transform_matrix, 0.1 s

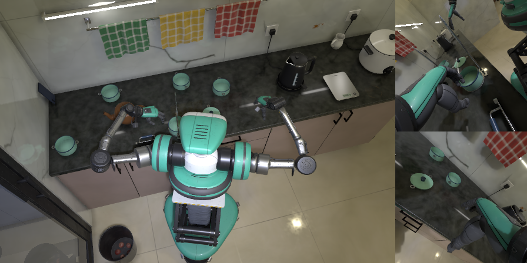R 418 -299 1045, 0 1 -100, 90 43 1, 96, tips 15 -12 123, 21 106 124, 4 106 125, -13 107 122, -28 104 102. L 328 285 971, 9 -21 -97, -37 90 -23, 40, tips 15 -19 124, 24 -74 125, 7 -74 125, -10 -40 66, -21 -39 60. Base. Camera -648 -70 2518, 52 6 -85, 11 -99 -1
right matrix: -0.427 0.904 0.002 0.418 0.904 0.427 0.008 -0.299 0.006 0.005 -1.000 1.045; gripper: 0.096; thumb: 0.015 -0.012 0.123; index: 0.021 0.106 0.124; middle: 0.004 0.106 0.125; ring: -0.013 0.107 0.122; little: -0.028 0.104 0.102
left matrix: -0.925 -0.371 0.085 0.328 -0.381 0.900 -0.214 0.285 0.003 -0.230 -0.973 0.971; gripper: 0.040; thumb: 0.015 -0.019 0.124; index: 0.024 -0.074 0.125; middle: 0.007 -0.074 0.125; ring: -0.010 -0.040 0.066; little: -0.021 -0.039 0.060
base: 0.000 0.000 0.000

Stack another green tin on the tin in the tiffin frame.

right matrix: -0.427 0.904 0.003 0.419 0.904 0.427 0.007 -0.298 0.005 0.005 -1.000 1.045
left matrix: -0.863 -0.495 0.106 0.304 -0.506 0.840 -0.198 0.326 0.009 -0.224 -0.975 0.976; thumb: 0.015 -0.020 0.125; middle: 0.006 -0.074 0.125; ring: -0.010 -0.041 0.065
